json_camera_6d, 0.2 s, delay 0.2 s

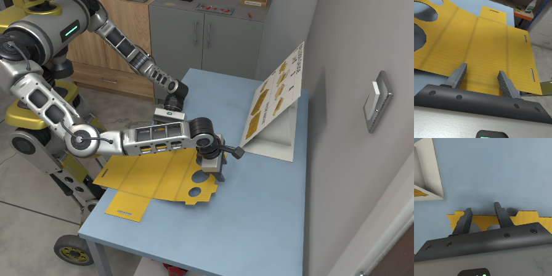R 46 98 940, 29 54 79, -14 84 -53, 50. L -153 21 1068, -22 95 -22, -97 -20 14, 70. Base. Camera 1537, 6 -76 -65
{"right": {"position": [0.046, 0.098, 0.940], "rotation": [0.947, -0.041, -0.318, -0.140, 0.839, -0.527], "gripper": 0.050}, "left": {"position": [-0.153, 0.021, 1.068], "rotation": [-0.094, -0.245, -0.965, -0.970, -0.196, 0.145], "gripper": 0.070}, "base": [0.000, 0.000, 0.000]}

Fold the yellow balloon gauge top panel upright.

{"right": {"position": [0.020, 0.051, 0.908], "rotation": [0.944, 0.140, -0.300, -0.275, 0.837, -0.474], "gripper": 0.050}, "left": {"position": [-0.156, 0.031, 1.079], "rotation": [-0.100, -0.212, -0.972, -0.969, -0.200, 0.143], "gripper": 0.070}, "base": [0.000, 0.000, 0.000]}
